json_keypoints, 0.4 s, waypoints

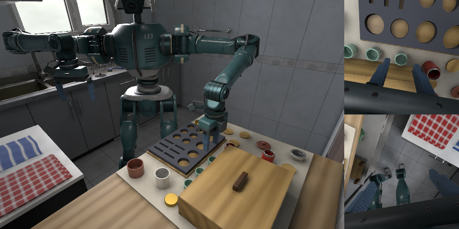R 368 -200 245, 0 0 -100, -1 -100 0, 110. L 478 319 105, -1 -1 -100, -73 69 0, 48. Base. Camera 1031 210 534, -87 -5 -48, -4 100 -3
{"right": {"points": [367.3, -200.2, 365.4, 368.1, -135.5, 245.2, 367.0, -265.5, 245.5]}, "left": {"points": [479.7, 320.1, 225.1, 453.8, 342.4, 105.2, 503.0, 295.8, 105.1]}, "base": [0.0, 0.0, 0.000]}

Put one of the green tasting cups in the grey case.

{"right": {"points": [367.3, -200.0, 365.3, 368.0, -135.3, 245.2, 366.9, -265.3, 245.5]}, "left": {"points": [487.5, 331.0, 180.4, 460.8, 352.1, 60.4, 513.2, 309.2, 60.3]}, "base": [-0.1, -0.2, 0.000]}
